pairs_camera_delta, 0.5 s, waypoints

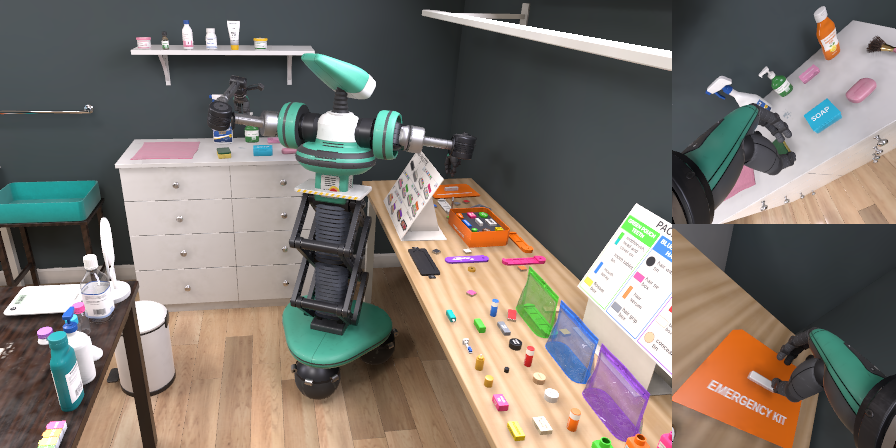R 570 -256 2626, -2 91 41, -23 -40 89, 29, tips 15 25 124, 23 69 126, 6 68 125, -10 40 66, -21 39 59. L -439 -513 2580, -1 91 42, 8 42 -90, 22, tips 15 -29 125, 24 -65 126, 7 -66 125, -10 -40 66, -21 -39 59. Base. Camera 953, 2 -91 -42

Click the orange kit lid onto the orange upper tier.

R: position x=+10 y=+73 z=+28 rotation rx=-0.1 ry=+1.2 rz=+0.5 grip=+1 thumb thumb_x=+0 thumb_y=+0 thumb_z=+0 middle middle_x=+0 middle_y=-1 middle_z=+0 ring ring_x=+0 ring_y=+0 ring_z=-1 little little_x=+1 little_y=+0 little_z=+0 | L: grip=+1 thumb thumb_x=+0 thumb_y=+0 thumb_z=+0 index index_x=+0 index_y=+0 index_z=+0 middle middle_x=+0 middle_y=+0 middle_z=+0 ring ring_x=+0 ring_y=+0 ring_z=+0 little little_x=+1 little_y=+0 little_z=-1 | base forward=+0 left=+0 turn_left=+0.0
